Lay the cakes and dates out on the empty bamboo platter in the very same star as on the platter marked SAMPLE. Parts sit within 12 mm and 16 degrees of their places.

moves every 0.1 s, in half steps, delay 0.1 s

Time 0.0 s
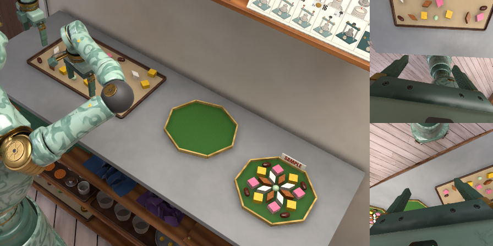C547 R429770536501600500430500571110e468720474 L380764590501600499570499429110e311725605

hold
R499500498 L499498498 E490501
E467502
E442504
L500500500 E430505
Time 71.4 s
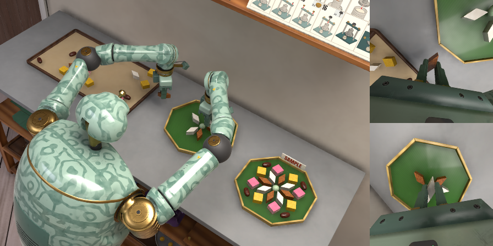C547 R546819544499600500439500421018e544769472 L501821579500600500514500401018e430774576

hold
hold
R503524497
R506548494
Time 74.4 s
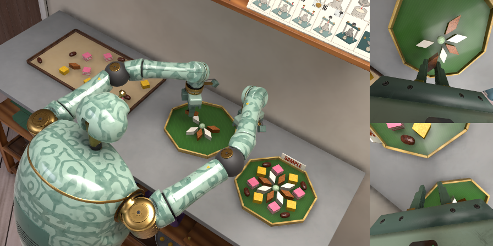C547 R579819528500600500419500442031e553771460 L529820555499600500513500401018e458773556

hold
hold
hold
hold
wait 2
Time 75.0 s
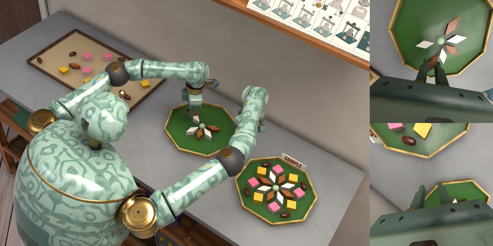C547 R579819528500600500419500441031e553771460 L529820556500600500513500401018e458773556

L500498497
hold
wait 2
L500524500
L500548500
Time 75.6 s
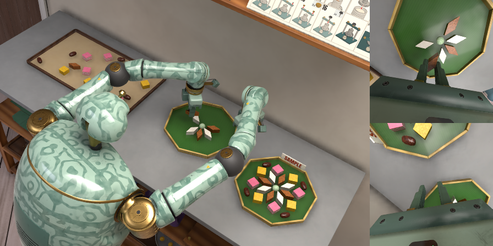C547 R579819528500600500419500441031e553771460 L530820555500600500513500401018e458773556

L497562500
L497558500501500499500
L499544499
L499528499
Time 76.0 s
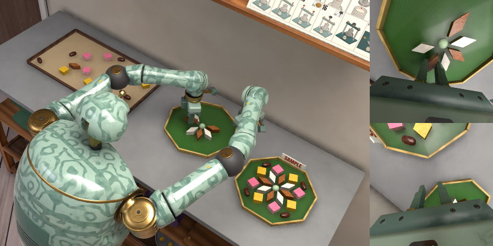C547 R579819528500600500419500441031e553771460 L530833556500600500513500401018e457780559

L499516499
L500508500500500500508
hold
hold
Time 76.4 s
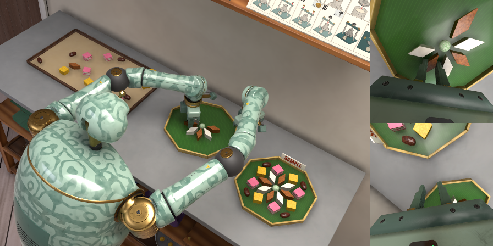C547 R579819528500600500419500441031e553771460 L530837556500600500513500401026e457783559

hold
L499478499
L497454500
L496438504500504500500
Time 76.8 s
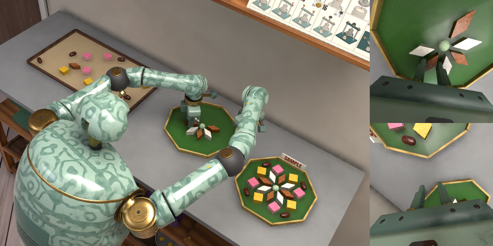C547 R579819528500600500419500441031e553771460 L530834556500600500513500401026e457782559

R497498500 L493434510500512500505
R497498503500502500500 L481444529500532500500
R496498504 L468462550500552500500
L465482553499554501500
